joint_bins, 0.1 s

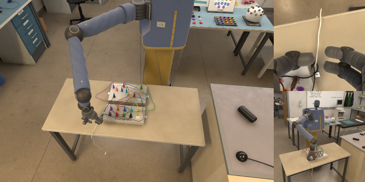R joints 96 50 -118 74 -74 14 -138, 810 -555 83, -13 3 -99, -33 -94 1, 17, tips 0 -20 159, 15 19 161, -15 19 160. Torso joints 728. Base. Camera 1490 -227 1249, -64 -1 -77, -1 100 0

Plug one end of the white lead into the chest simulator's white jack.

127 128 128 127 129 128 128 28 128 128 128 128 128 128 128 128 128 128 128 128 128
